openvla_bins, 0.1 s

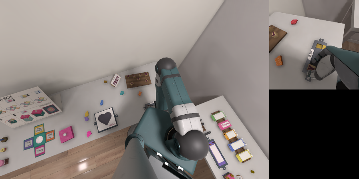R 137 152 963, -66 -5 75, 76 -4 65, 18, tips 15 24 124, 15 70 125, 6 43 73. Base. Head 31 69. Camera 984, 0 -36 -93

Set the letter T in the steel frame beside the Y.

128 126 124 128 128 128 47 128 128 128 128 128 128 128 128 129 128 128 128 128 128
